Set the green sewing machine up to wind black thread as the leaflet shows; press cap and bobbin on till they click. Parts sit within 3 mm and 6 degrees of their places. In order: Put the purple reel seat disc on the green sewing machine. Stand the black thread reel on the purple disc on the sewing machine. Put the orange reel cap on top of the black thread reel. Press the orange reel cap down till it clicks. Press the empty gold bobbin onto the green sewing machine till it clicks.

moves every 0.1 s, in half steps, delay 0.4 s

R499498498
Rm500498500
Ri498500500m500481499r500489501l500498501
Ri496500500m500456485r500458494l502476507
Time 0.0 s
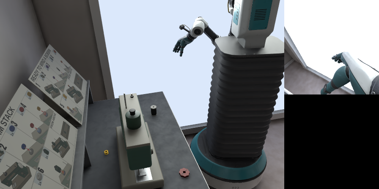C532 R556655623459590482475508596096t515488623i521606624m504606625r487607622l472604602e648654623

Ri495500500m502446462r502437467l506446496
Rm502460457r503451448l507440468
Ri498500500m502484470l505463455
Rl501490466
Rm500499494l500500486
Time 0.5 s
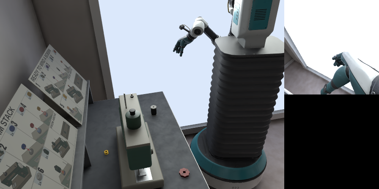C532 R556655623459590482475508596085t515488623i518605624m504571616r487575619l473588608e648654624

Rt500501500i500499500m500500496r500501495l500501494
R483504492498498496500t500512501i500489501m500500497
R458516484497492493500t500515501i500487501
R427526474494488487500t500513499i500485495r500500499
R403528468492484484500t500511493i500486487
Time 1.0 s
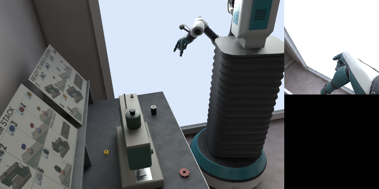C532 R556655623459590482475508596071t515488623i515605624m506543576r490540570l478538562e648654624

R389524459491482486500t500513484i500488484
R385514456493482490500t501511492i500497500m500500499
R387504455495482494500t500511497i501492499m500500497r500500498l500501498
R387494455497482497500t500500496i500499497m500499500r500499500l501500500
R389484456496484502500t500503496i501495495m500500499r500500499l500500499
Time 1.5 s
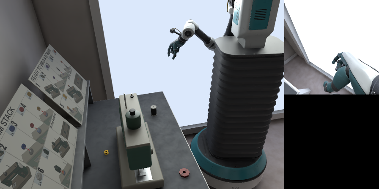C532 R541660617470592474468515593039t515508620i516582616m506544575r490540566l479539560e635654619

R390476458499486507500t500509496i501491497m500500497r500500497l500500498
R392468462501488511500t500497501i500502500m500500501r500500501l500500501
R393460464505488515500t501503496i501498495m501500500r500500499l500500499
R394452465507492521500t500493498i499508498m500500503r500500502l500500502
R396448466511494524500t500495498
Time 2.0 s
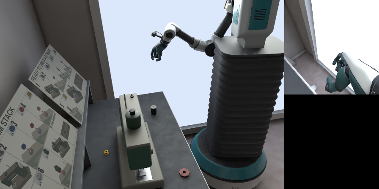C532 R512661607478592467455521587025t516519610i516575610m506543573r490540565l479539559e610647612

R401440471513496529500
R404434474515496533500
R409426476515498537500
R417422477517498541500
R424416478518498544500
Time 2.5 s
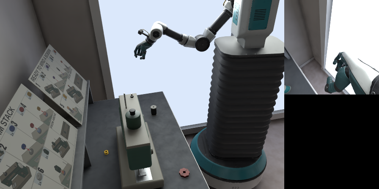C532 R485651598468590470446509583029t516516607i516578608m506543574r490540566l478539560e592634606

R427410476520496548500
R435404475521494550500
R445400471519492551500
R455396464520490553500
R463394458520486553500
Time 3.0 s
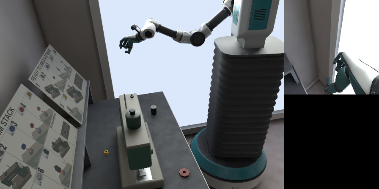C532 R462632593441578480445479581030t516515607i516579608m506543574r490540566l478539560e582623600

R475396450520480553500
R486400445522476552500
R496406434523472551500
R507412424524466548500
R520422414525460546500
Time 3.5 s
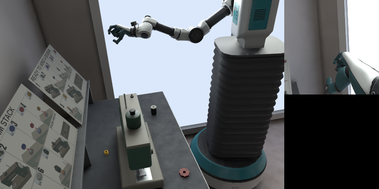C532 R448607585415550485455444569030t516515607i516579608m506543574r490540566l478539560e578616596

R532436408528454542500
R536454420524456533500
R530468446516466521500
R525478464511474510500
R523480469510476507500
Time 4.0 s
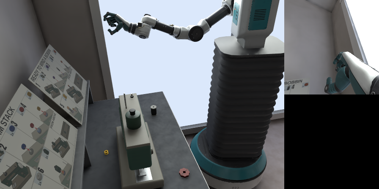C532 R448584566408517466468415543030t516515607i516579608m506543574r490540566l478539560e576613593

R523482469507476506500
R522482472508476507500
R532486463514462502500
R547490454520448495500
R556502454525440482500
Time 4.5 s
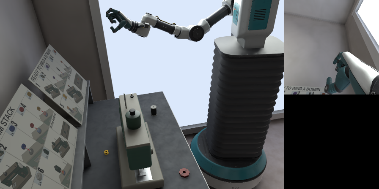C532 R454578553418510443472407523030t516515607i516579608m506543574r490540566l478539560e577612590

R558518464530440471500
R554532484534446455500
R552544502538456445500
R549550526538470434500
R546550543540482429500
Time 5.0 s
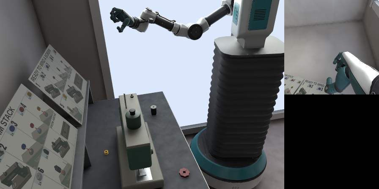C532 R465578542447524419463407497030t516515607i516579608m506543574r490540566l478539560e575610592

R545548559541496422500
R543544573544508418500
R539534575538516425500
R534522568532520437500
R523512545521516459500
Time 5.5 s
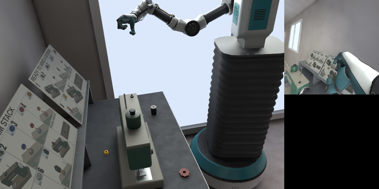C532 R478591547495565424428444458030t516515607i516579608m506543574r490540566l478539560e571605596

R511502519511508482500
R504498500
hold
hold
hold
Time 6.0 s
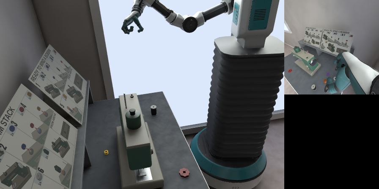C532 R487599564524577440408499462030t516515607i516579608m506543574r490540566l478539560e569600599

hold
R505496496
R505494496
hold
R503496497
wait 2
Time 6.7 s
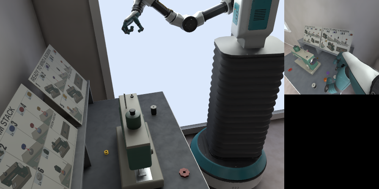C532 R487599564524577441408500462030t516515607i516579608m506543574r490540566l478539560e568599599

hold
B500501504
B501503512
B502505522
R501498493500500500500 B503506530
B503508539
B503510547
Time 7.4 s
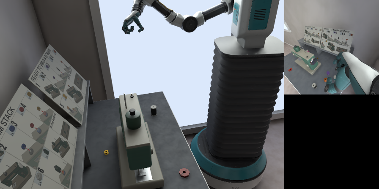C532 R487599563525577441408500461030t516515607i516579608m506543574r490540566l478539560e568599598

R504496498 B504512554
B504513561
B505515566
B505516571
B505516575
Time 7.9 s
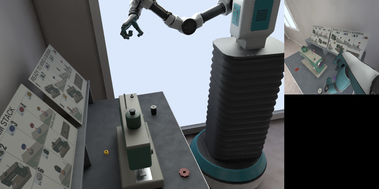C532 R487599539532577445414500450030t516515607i516579608m506543574r490540566l478539560e564599584

B505517578
B505518580
B505517579
B505517579
B505517578
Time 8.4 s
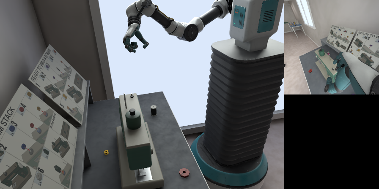C532 R498599491545577455429500429030t516515607i516579608m506543574r490540566l478539560e560599554

B505517576
B505515572
B505515568
B505514562
B504512555
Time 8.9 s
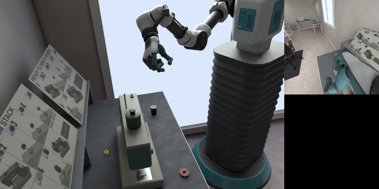C532 R526599440557577471454500411030t516515607i516579608m506543574r490540566l478539560e565599519

B503510549
B503508541
B503507533
B502505524
B501503514
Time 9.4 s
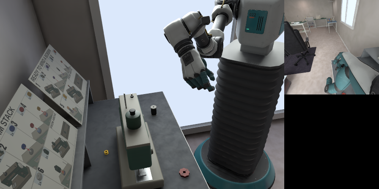C532 R559599406562577486478500402030t516515607i516579608m506543574r490540566l478539560e578599492

B500501506
hold
hold
hold
hold
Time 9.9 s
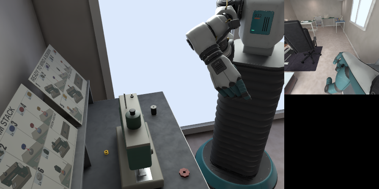C532 R577599393563577493489500401030t516515607i516579608m506543574r490540566l478539560e585599482

hold
hold
hold
hold
R491508519500506500500
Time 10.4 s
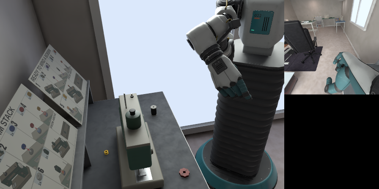C532 R577599394563577493489500401030t516515607i516579608m506543574r490540566l478539560e585599482

R477520541499512498500
R460534567499520494500
R453542584498524490500
R449548594498528490500
R452550597498530490500
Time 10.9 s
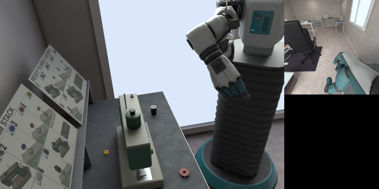C532 R576600396563577491487500401030t516515607i516579608m506543574r490540566l478539560e585600482

R455552598499532494500
R455552598501534497500
R454550596501534502500
R454550596501536502500
R454552596503538501500
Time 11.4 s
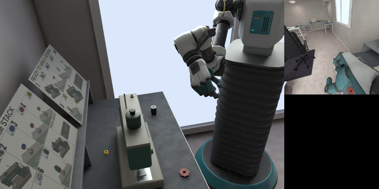C532 R563611416565572474464499407030t516515607i516579608m506543574r490540566l478539560e583624498

R455552593503538501500
R454552592503538501500
R453552590503538501500
R451554589503540501500
R450552587501540502500
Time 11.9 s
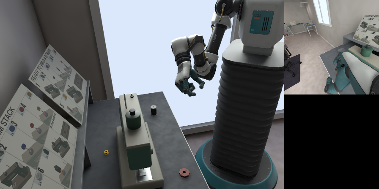C532 R551625440553572456436500423030t516515607i516579608m506543574r490540566l478539560e580642524

R449552585501540502500
R450550583501540502500
R447552582503540501500
R447554580503540501500
R443554577500540500500
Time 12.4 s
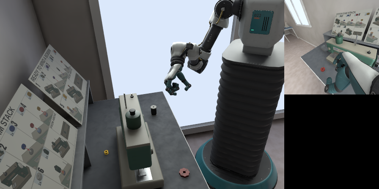C532 R537639462535574442414500449030t516515607i516579608m506543574r490540566l478539560e577648558

R442556575500542500500
R440556574500542500500
R439556572500542500500
R436556571500540500500
R433556570498540501500
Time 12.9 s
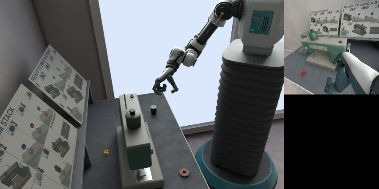C532 R522652483513574434402500481030t516515607i516579608m506543574r490540566l478539560e575640587

R430558568498540501500
R429560566498540501500
R427558562498538501500
R426558559500536500500
R427556551509534496500
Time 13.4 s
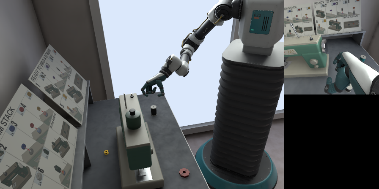C532 R505667501489574433401500516030t516515607i516579608m506543574r490540566l478539560e574633599

R431552545518530492500
R437544536525526488500
R443542529530524484500
R446540521531522481500
R446540516528518480500
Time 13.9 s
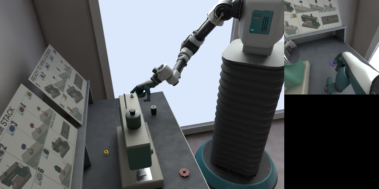C532 R486682517471576441411501545030t516515607i516579608m506543574r490540566l478539560e574635596

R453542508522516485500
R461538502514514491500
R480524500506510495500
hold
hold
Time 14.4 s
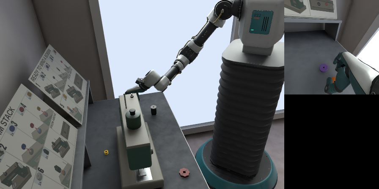C532 R471694524475591466420500561030t516515607i516579608m506543574r490540566l478539560e568640578

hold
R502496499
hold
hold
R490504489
